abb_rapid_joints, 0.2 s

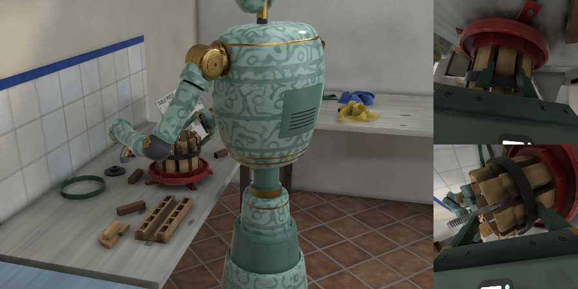R joints 37 24 -69 96 -112 43 32, 362 85 164, 2 87 -50, 0 -50 -87, 110. L joints 5 34 -5 92 112 -105 -53, 364 257 114, -1 -70 -71, 100 -1 0, 44. Torso joints 451. Base. Camera -1166 1125 821, 74 -57 -35, -61 -79 -2
T_ROB_R: MoveAbsJ [36.7,23.9,-69.2,95.8,-112.1,42.9,32.0], vmax, fine, tool0;
T_ROB_R: g_MoveTo 110.0;
T_ROB_L: MoveAbsJ [5.0,34.0,-5.4,91.8,111.7,-105.2,-53.1], vmax, fine, tool0;
T_ROB_L: g_MoveTo 44.0;
Set_torso [451.0];
Set_base [0.0,0.0,0.0];

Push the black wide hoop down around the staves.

T_ROB_R: MoveAbsJ [37.8,21.7,-71.7,92.5,-117.3,44.2,35.5], vmax, fine, tool0;
T_ROB_L: MoveAbsJ [5.2,32.1,-5.5,87.8,109.8,-104.3,-56.9], vmax, fine, tool0;
